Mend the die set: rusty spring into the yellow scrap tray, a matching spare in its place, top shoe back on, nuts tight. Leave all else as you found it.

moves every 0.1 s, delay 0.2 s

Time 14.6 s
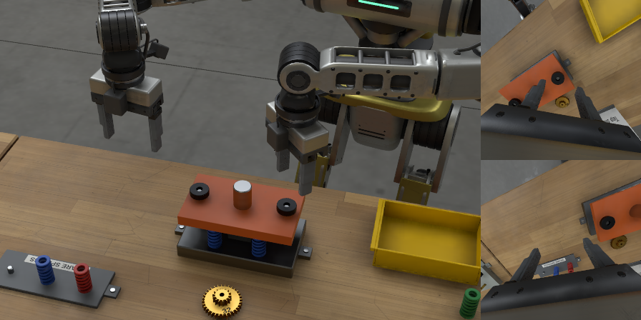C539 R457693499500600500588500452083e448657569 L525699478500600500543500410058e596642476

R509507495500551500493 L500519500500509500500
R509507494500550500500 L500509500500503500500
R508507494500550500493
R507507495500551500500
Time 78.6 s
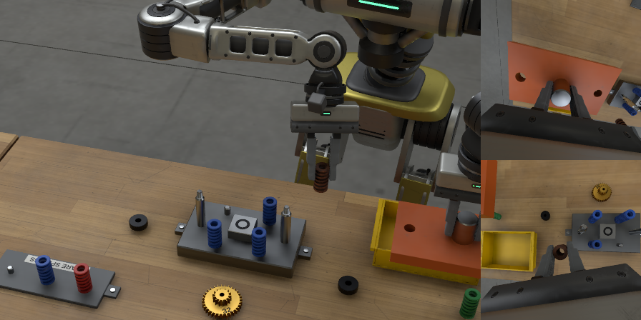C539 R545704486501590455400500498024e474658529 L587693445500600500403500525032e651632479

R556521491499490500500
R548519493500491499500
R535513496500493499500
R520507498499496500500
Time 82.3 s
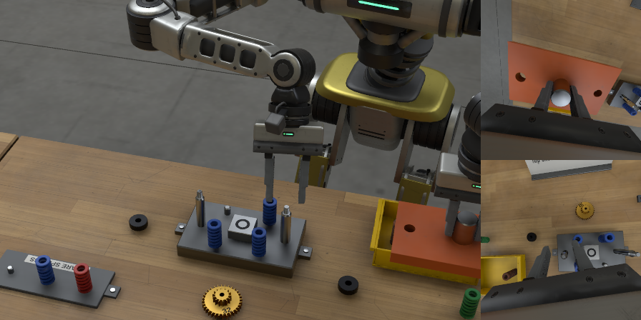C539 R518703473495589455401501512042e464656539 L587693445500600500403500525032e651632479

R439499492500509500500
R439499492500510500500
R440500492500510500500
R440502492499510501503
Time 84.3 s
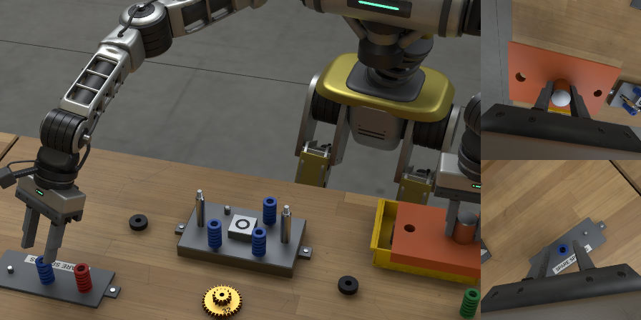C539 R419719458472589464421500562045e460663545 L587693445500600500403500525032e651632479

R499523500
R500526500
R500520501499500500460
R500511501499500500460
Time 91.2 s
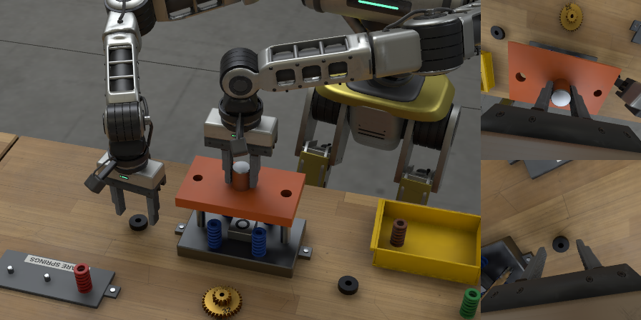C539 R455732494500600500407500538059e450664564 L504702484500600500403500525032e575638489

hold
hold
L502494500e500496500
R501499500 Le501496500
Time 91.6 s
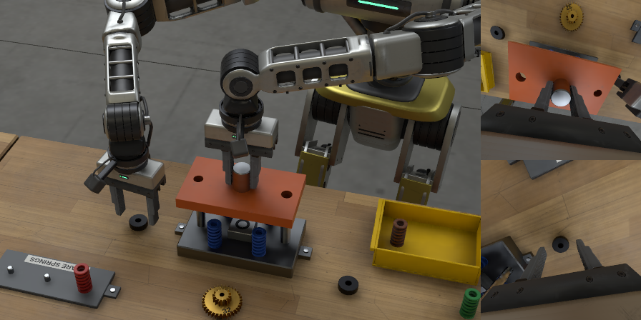C539 R455732494500600500407500538059e450664564 L504702484500600500403500525032e575638489

hold
L501493500
hold
hold
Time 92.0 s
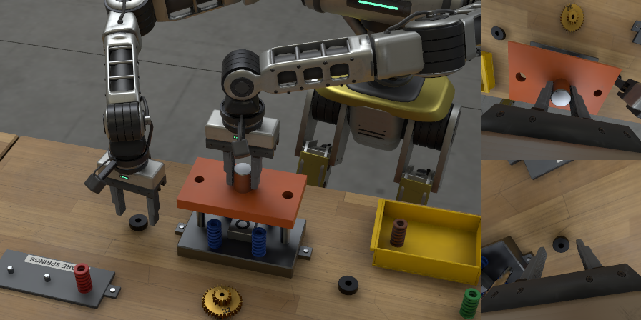C539 R455732493500600500407500538059e450664564 L504702483500600500403500525032e576638489

R501505501 L500499502
R500511501 L499504502
R500513501 L499507502
R500510501 L500506501
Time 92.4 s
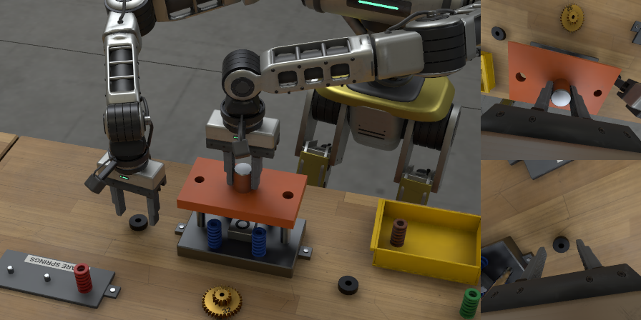C539 R456733494500600500407500538059e450664564 L504703483500600500403500525032e576638489

R501505501 L501506501
L501506500
L501506500
L500505501
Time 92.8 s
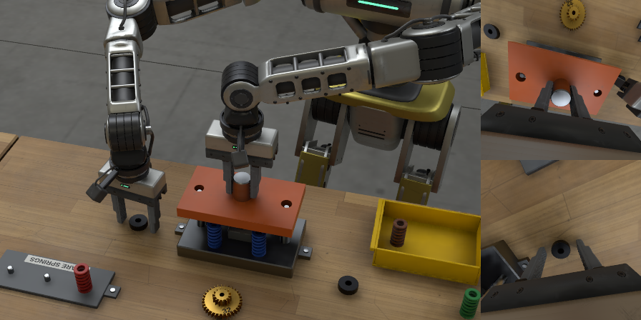C539 R455737494500600500407500538059e451666564 L504708484500600500403500525032e575641488

L500500501
hold
hold
R500500500500500500460 L501501501500500500524
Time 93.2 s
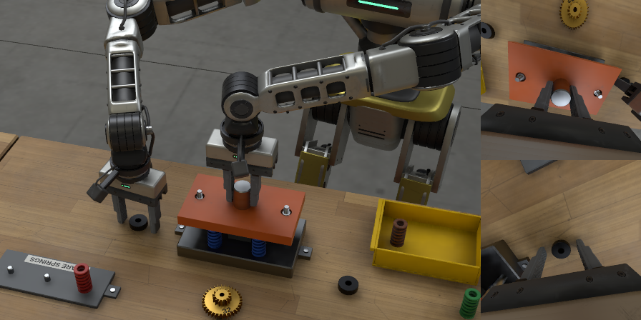C539 R456737494500600500407500538059e451666564 L504712484500600500403500525032e575643488

R500500500500500500460
R500500500500500500460
hold
R501493500 L500494500
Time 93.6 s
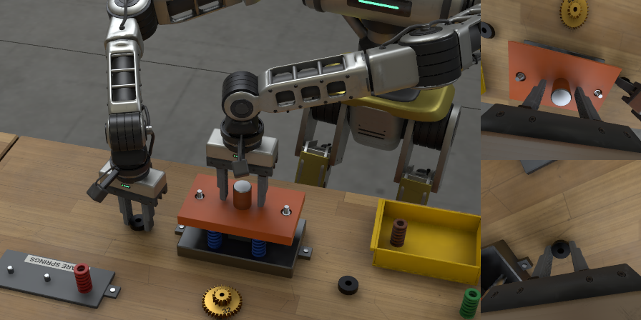C539 R455737494500600500407500538032e451666564 L504712484500600500403500525056e575643488

R502482500500499500500 L500480500
R508469498499493500500 L509472494500495500500
R520459496500483500500 L525474485500486500500e525476487
R529454494500476500500 L540483476500478500500
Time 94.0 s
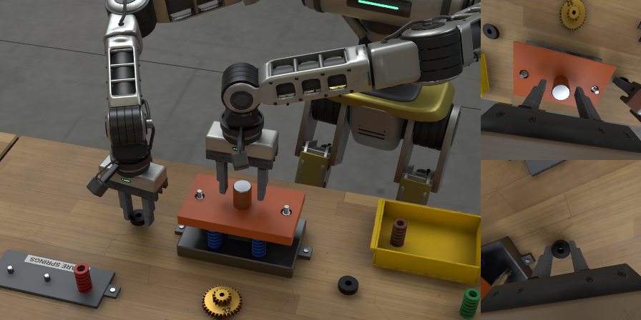C539 R456732494500600500407500536032e450665564 L504707484500600500403500524056e575641488

R533453494500474500500 L549493470500472500500
R536460494501473500500 L552499468500469500500
R542472492501472500500 L553500467500468500500
R540486492500476500500 L552504468500469499500
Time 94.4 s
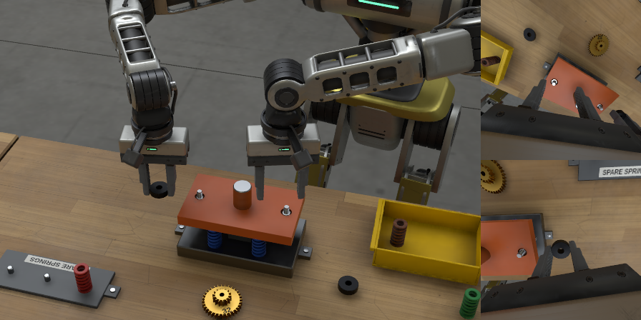C539 R469713491500600500400500501032e450658562 L523701472500600500401500488056e591632481

R532496494500483500500 L549510470501472499500
R519501496500490499500 L538522476501478500503
R508502499 L523537485500486500500
Re500495499 L510547494500494499500
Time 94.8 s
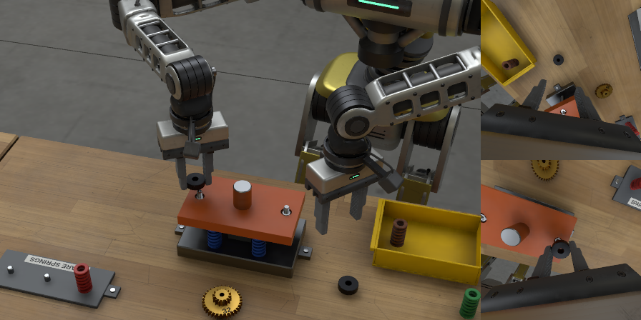C539 R485707488500600500405500468032e454656553 L546706458499600500418500443059e614631474

R499500500 L503549498500498499500e492521496
L501543500
L500534500
L499522500
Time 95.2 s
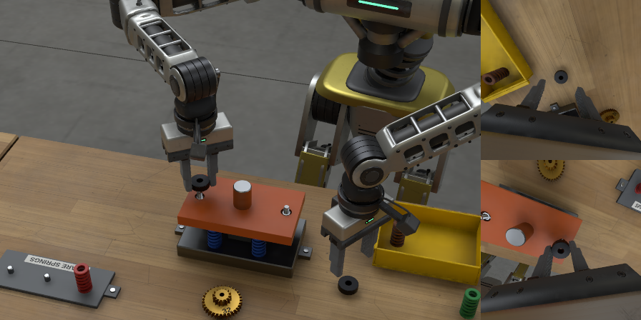C539 R486708488500600500405500468032e454654553 L549724456500600501421501438059e613638472

L500509500
hold
hold
hold
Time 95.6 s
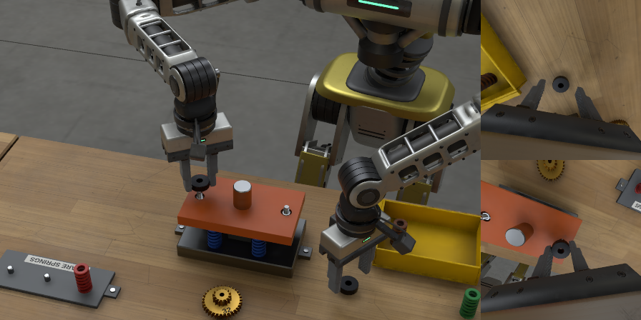C539 R485708488500600500405501468032e454654553 L549732456500600500421500439059e611643472

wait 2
L499500500
R500500499
hold
R500500500
hold
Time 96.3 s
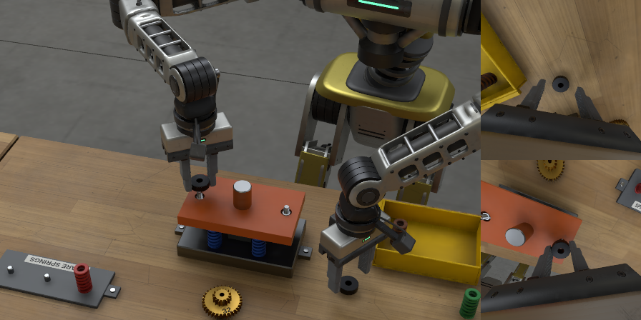C539 R485708488500600500405501468032e454654553 L549732456500600500421500439059e611643472

L500501500
R500503500 L500506500
R499506501 L500511500
R499509501 L500513500
R500509500 L500511500
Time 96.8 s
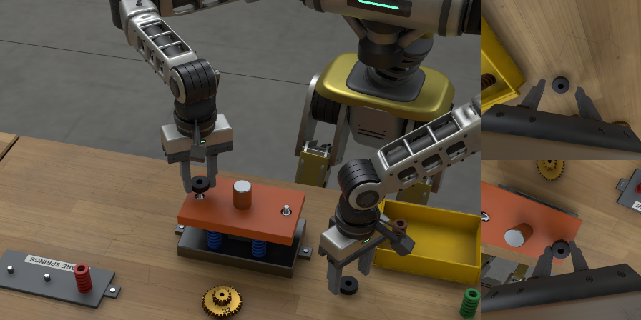C539 R485709488500600500405501468032e454655554 L549734456500600500421500439059e610645472

R500506500 L501506500
hold
hold
hold
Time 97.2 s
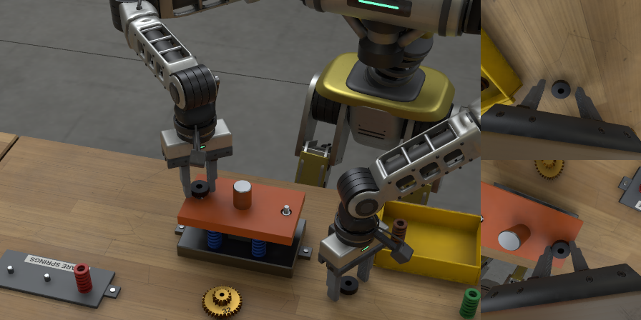C539 R485711488500600500405500468032e454656554 L549737456500600500421500439059e610647471

R500502500500523500500 L499500499500500500460
R500502500500546500500 L499500499500500500460
R500502500500555500500 L500500500500500500460
R500502500500556500500 L500500500500500500490
R500502500500556500500 L500500500500500500490
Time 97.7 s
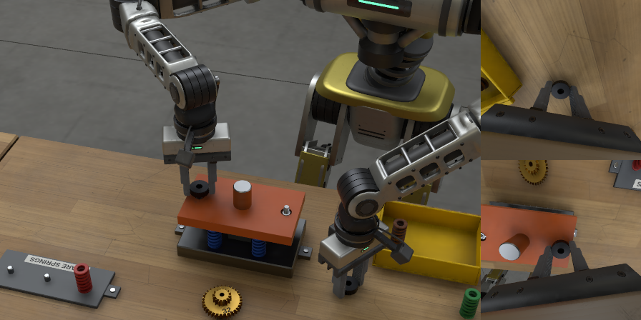C539 R485711488500600500400500501032e454656554 L549737456500600500421500439033e610647471

R500502500500556500500 L500500500500500500490
R500502500500556500500
R500502500500556500500 L500498500
R500502500500555500500 L500489500
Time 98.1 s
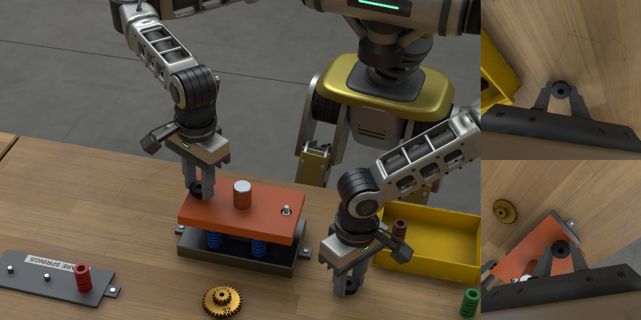C539 R485711488500600500434500575032e454657554 L549737456500600500421500439033e610647471

R500502500500555500500 L499478501500498500500
R500502500500556500500 L497465507500492500500
R500502500500556500500e500499500 L495456513500486500500
R500502500500556500500 L494452516500482500500
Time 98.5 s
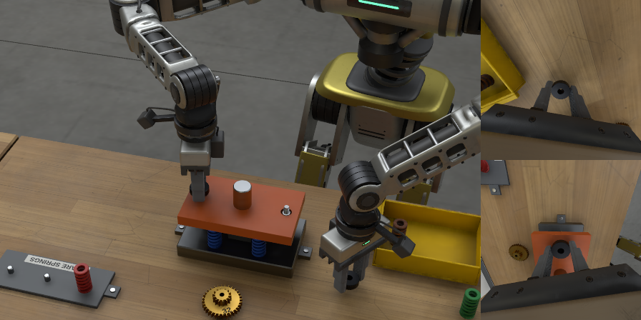C539 R485711488500600500511500599032e454658554 L549733456500600500422500438033e611644472

R500502500500556500500 L494452518501480500500
R500502500500556500500 L493457521501480500500
R500502500500556500500 L491466524500481500500
R500502500500555500500 L491483523500485499500
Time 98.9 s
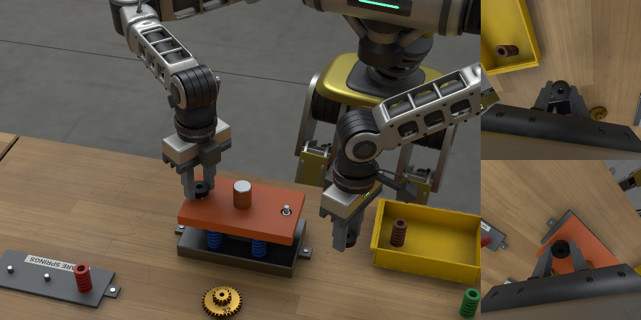C539 R485711488500600500582500558032e454658554 L547712463500600500440500420033e613630474

R500501500500555500500 L493498518500490499500
R500501500500556500500e499500502 L496503510
R500501500500556500500 L499501503
R500501500500556500500
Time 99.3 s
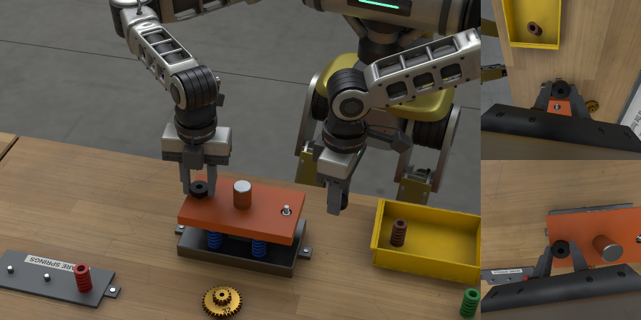C539 R485712488500600500598500478032e454659553 L543704473500600500460500408033e610623477

R500501500500555500500
R500501500500555500500
R500501500500555500500e499500502
R500501500500555500500
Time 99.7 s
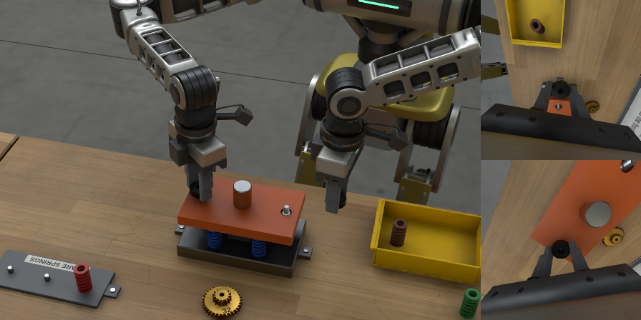C539 R485712488500600500548500412032e454659553 L543704474500600500461500408033e610623478

R500501500500555500500
R500501500500555500500
R500501500500552500500
R500501500500532500500
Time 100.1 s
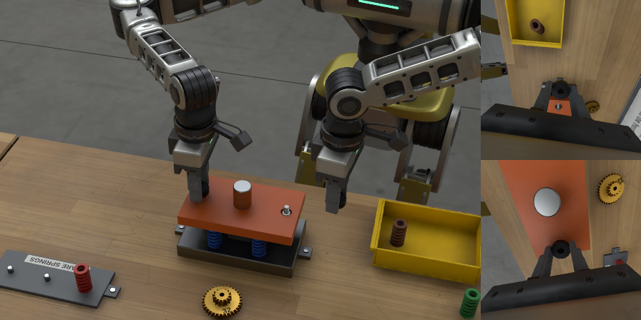C539 R485712488500600500467500406032e454660553 L543704473500600500461500408033e610623478

R500501500500511500500
hold
hold
R500501500500500500526
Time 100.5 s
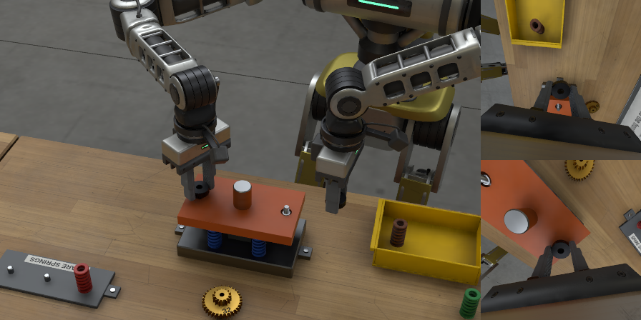C539 R485712488500600500426500433032e454661554 L543704473500600500461500408033e610623478

hold
hold
hold
R500500500500495500500
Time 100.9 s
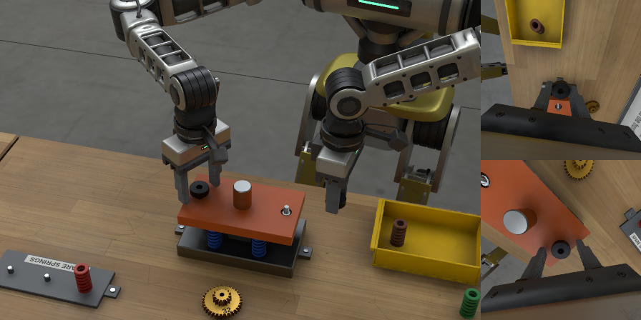C539 R485712488500600500426500433058e454661554 L543704473500600500461500408033e610623478

R500500500500474500500
R500500500500453500500e500495499
R500499500500443500500
R500500500500441500500
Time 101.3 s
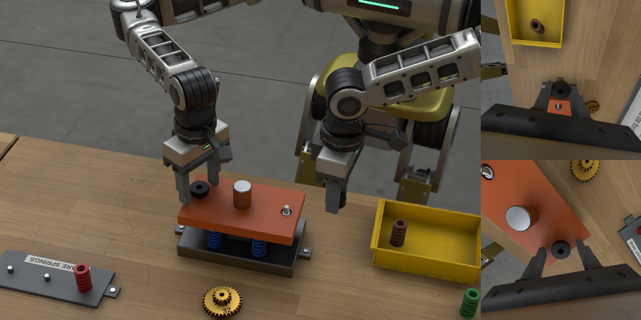C539 R485712488500600500438500421058e454661554 L543704473500600500461500408033e610623478

R500500500499441500500
R500500500499441500500
R500500500500441500500
R500500500500441500500
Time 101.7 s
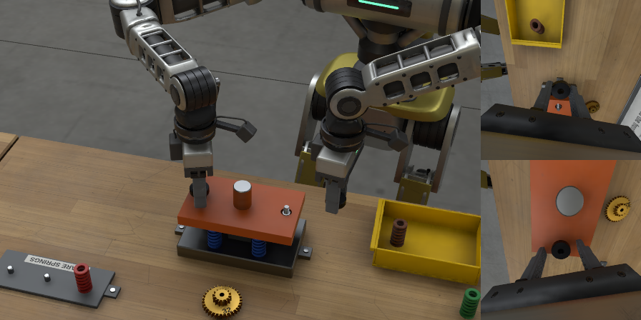C539 R485712488500600500521500402058e454659554 L543704473500600500461500408033e610623478

R500500500500441500500
R500500500500441500500
R500500500500441500500e500494499
R500500500500441500500
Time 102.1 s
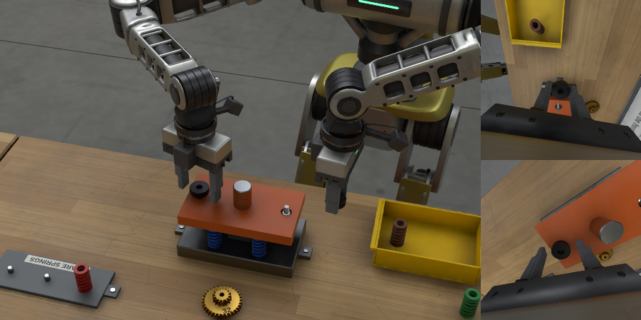C539 R485712489500600500590500456058e454659554 L543704473500600500461500408033e610623478

R500500500500441500500
R500500500500441500500
R500500500500441500500
R500500500500441500500
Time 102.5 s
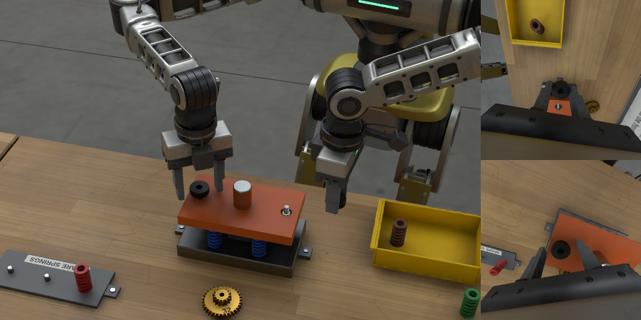C539 R485712488500600500590500543058e454658554 L543704473500600500461500408033e610623478

R500500500500441500500
R500500500500441500500
R500500500500441500500
R500500500500441500500
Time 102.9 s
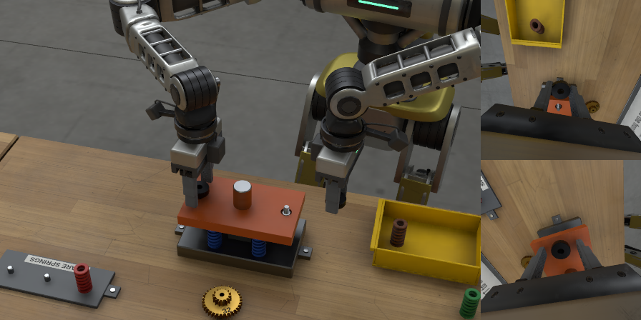C539 R485712488500600500523500597058e454658554 L543704473500600500461500408033e610623478

R500500500500441500500
R500500500500445500460e500497500
R500500500500466500460
R500500500500488500460
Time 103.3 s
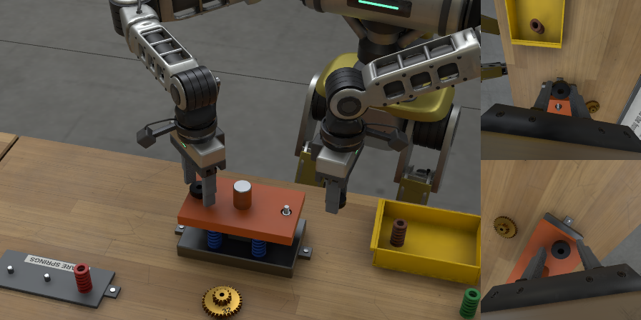C539 R485712488500600500430500572058e454658554 L543704473500600500461500408033e610623478

R500500500500498500490
R500500500500504500490
R500500500500525500490
R500500500500548500500
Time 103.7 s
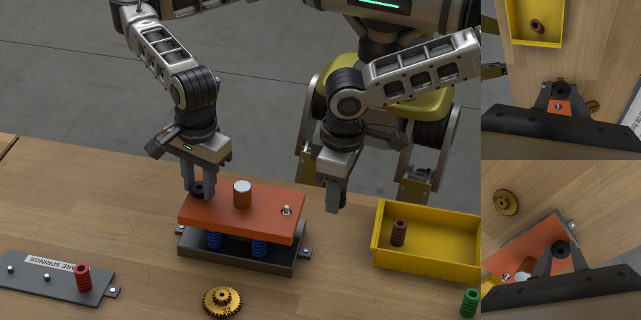C539 R485712488500600500417500556033e454657554 L543704473500600500461500408033e610623478

R500500500500557500500
R500500500500559500500
R500500500500559500500e500497499
R500500500500559500500 Le500499502
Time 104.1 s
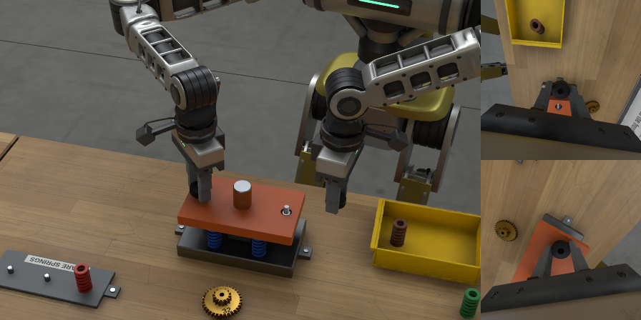C539 R485712488500600500473500596033e454658554 L543704473500600500461500408033e610623477

R500500500500559500500
R500500500500559500500
R500500500500559500500
R500500500500559500500
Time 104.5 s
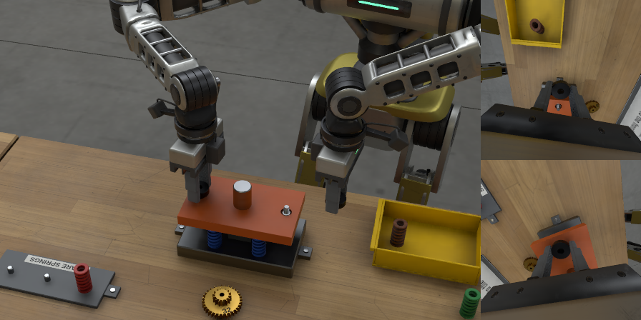C539 R485712488500600500549500587033e454657554 L543704473500600500461500408033e610623478

R500500500500560500500
R500500500500560500500
R500500500500559500500
R500500500500559500500
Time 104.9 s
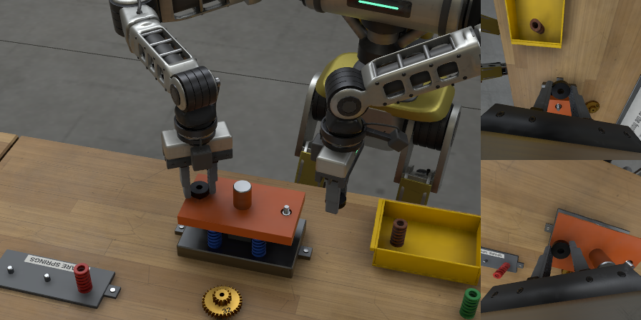C539 R485712488500600500599500515033e454658553 L543704473500600500461500408033e610623478

R500500500500559500500
R500500500500559500500
R500500500500559500500e500499500
R500500500500559500500
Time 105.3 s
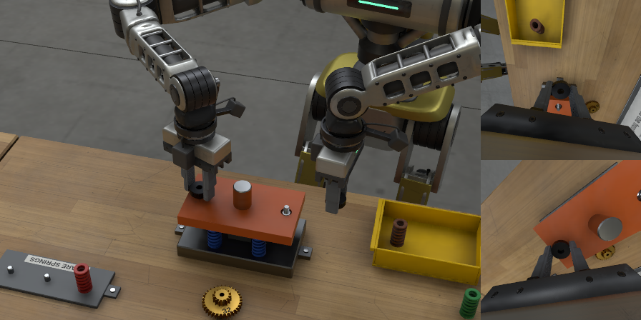C539 R485712488500600500565500424033e454660554 L543704473500600500461500408033e610623478

R500500500500559500500
R500500500500559500500
R500500500500559500500
R500500500500555500500
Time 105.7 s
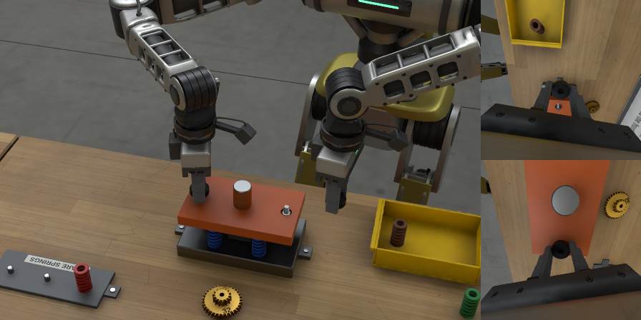C539 R485712488500600500482500402033e454660554 L543704473500600500461500408033e610623478

R500500500500535500500
hold
hold
hold
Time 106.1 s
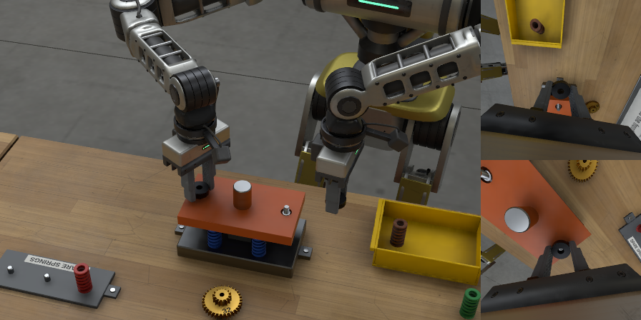C539 R485712488500600500427500431033e454661554 L543704473500600500461500408033e610623478

R500500500500500500525
hold
hold
hold
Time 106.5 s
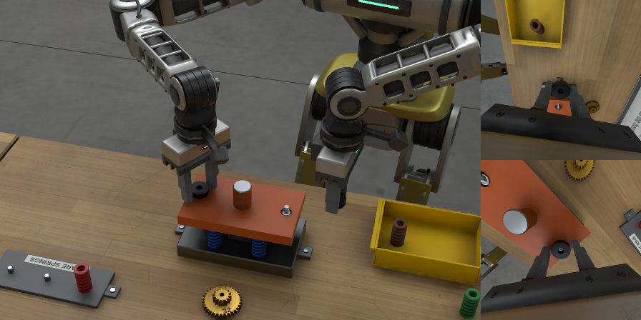C539 R485712488500600500426500433057e454661554 L543704473500600500461500408033e610623478

R500500500500487500500
R500500500500463500500
R500500500500446500500e500495499
R500500500500442500500
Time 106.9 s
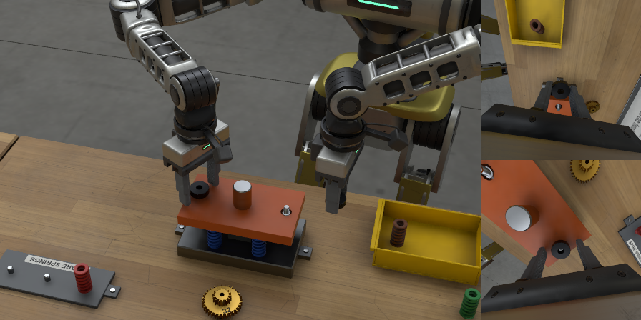C539 R485712488500600500438500422058e454661554 L543704473500600500461500408033e610623478

R500500500500441500500
R500500500500441500500
R500500500500441500500
R500500500499441500500
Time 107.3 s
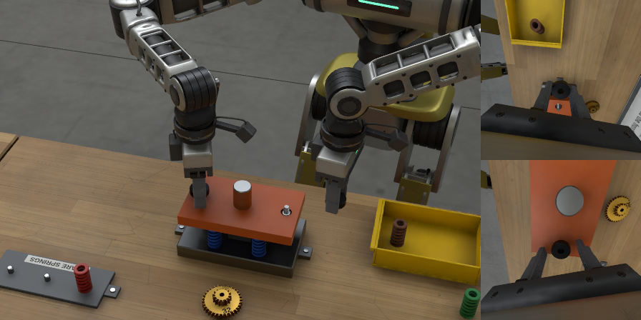C539 R485712488500600500521500402058e454660554 L543704473500600500461500408033e610623478

R500500500499441500500
R500500500500441500500
R500500500500441500500e500495499
R500500500500441500500
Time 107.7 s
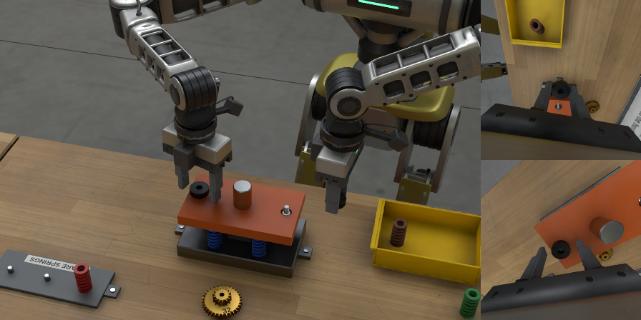C539 R485712488500600500590500456058e454659554 L543704473500600500461500408033e610623478

R500500501500441500500
R500500500500441500500
R500500500500441500500
R500500500500441500500
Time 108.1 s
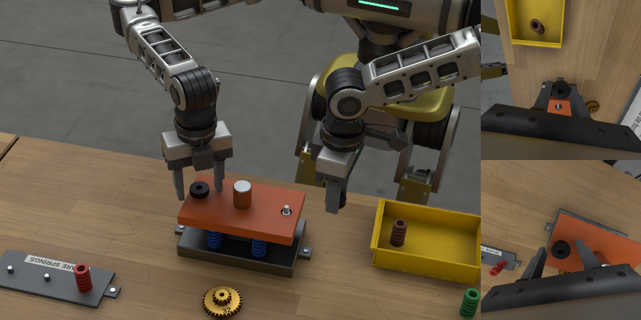C539 R485712489500600500591500542058e454658554 L543704473500600500461500408033e610623478

R500500500500441500500
R500500500500441500500
R500500500500441500500
R500500500500441500500e500497500
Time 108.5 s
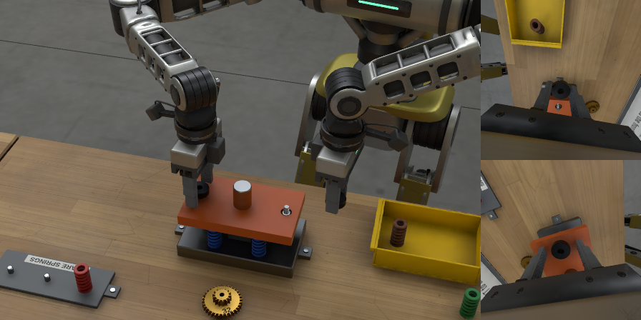C539 R485712488500600500523500597058e454658554 L543704473500600500461500408033e610623478

R500500500500441500500
R500500500500441500500
R500500500500454500460
R500500500500478500460
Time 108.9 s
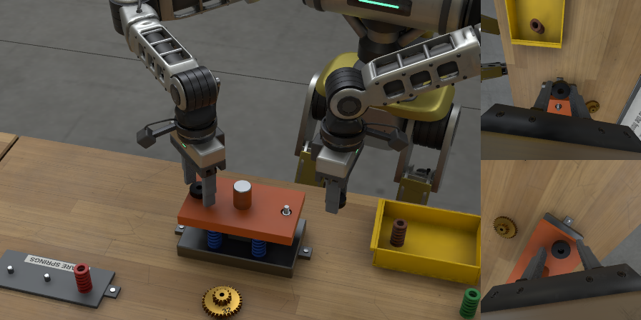C539 R485712488500600500438500579058e454657554 L543704473500600500461500408033e610622478

R500500500500494500460
R500500500500500500467
hold
hold
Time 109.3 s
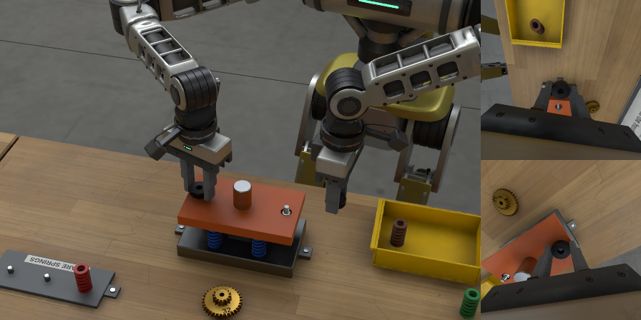C539 R485712488500600500417500556033e454658554 L543704473500600500461500408033e610623478

R500500500500513500500
R500500500500537500500
R500500500500554500500
R500500500500559500500e500499500
R500500500500559500500
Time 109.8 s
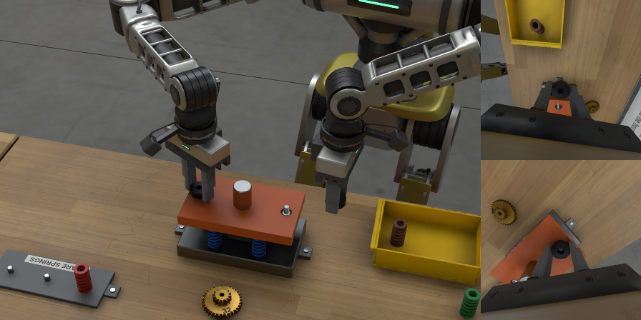C539 R485712488500600500435500576033e454658554 L543704473500600500461500408033e610622478

R500500500500559500500
R500500500500559500500
R500500500500559500500
R500500500500559500500e500500500
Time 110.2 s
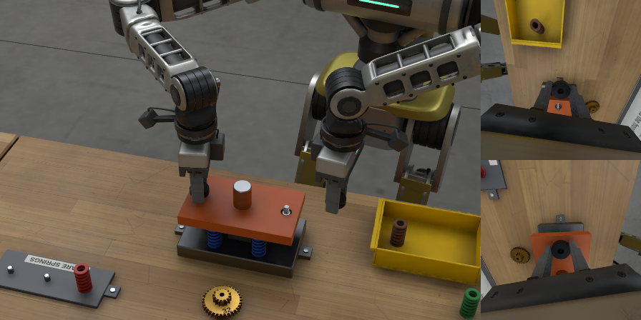C539 R485712488500600500518500598033e454658554 L543704473500600500461500408033e610622478

R500500500500559500500
R500500500500559500500
R500500500500559500500
R500500500500559500500e499500502
